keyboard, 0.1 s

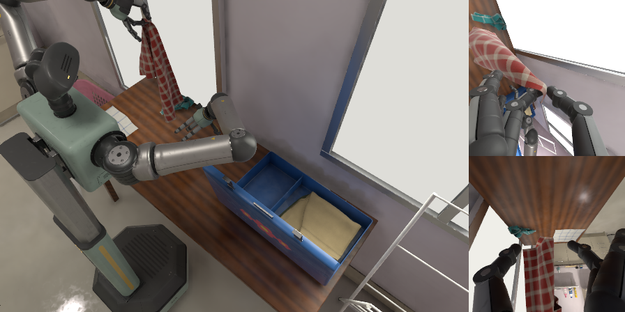R -172 1157 1047, -46 80 38, -64 0 -77, 77, tips 0 -53 145, 23 103 129, 0 42 146, -23 103 129. L -338 755 1218, 61 70 39, 58 -72 38, 0, tips 0 8 145, 23 -77 146, 0 -7 148, -23 -78 145. Base. Camera 1452, 0 80 60, 100 0 0

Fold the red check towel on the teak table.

R> a4 r1 w3 x11 thumb 0 3 0 middle 0 -2 0 L> a3 w1 e2
